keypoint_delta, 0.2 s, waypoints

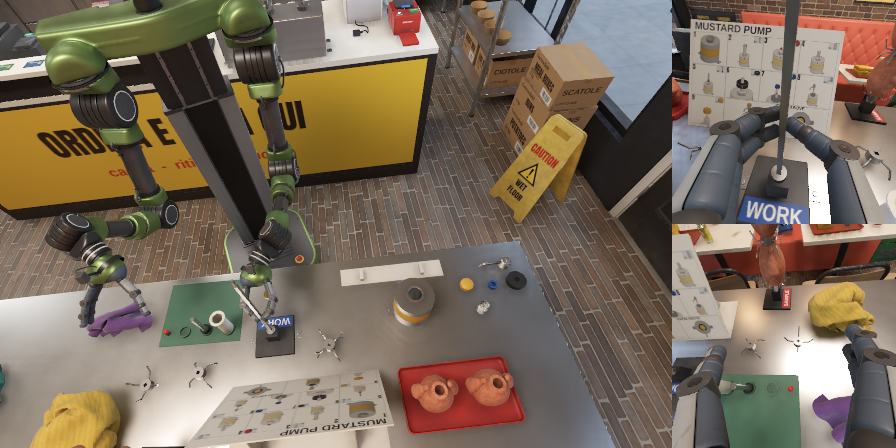R -619 767 281, 11 62 -78, -99 0 -14, 126, tips 0 -75 146, 12 74 147, -12 74 147. L -274 856 299, 19 19 -96, -98 2 -19, 1, tips 0 9 144, 12 -10 146, -12 -10 146. Base. Camera 1830, -7 82 57, 100 8 0

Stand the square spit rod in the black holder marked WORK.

R499500500502501502503499498 L500501501504500500495500498t500501501i500500500m500500500 B500501500
